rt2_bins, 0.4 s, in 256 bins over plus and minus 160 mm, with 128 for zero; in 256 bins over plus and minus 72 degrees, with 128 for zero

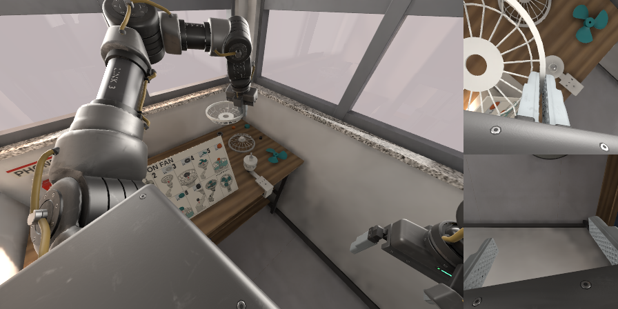R 356 -152 336, 0 0 -100, 0 100 0, 110. L 607 396 369, 30 8 -95, 25 -97 0, 6. Base. Head 40 45. Camera 114 52 710, 55 45 -70, 64 -77 0

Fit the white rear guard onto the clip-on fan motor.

0 128 128 128 128 128 128 0 135 87 73 128 129 115 255 128 128 128 128 128
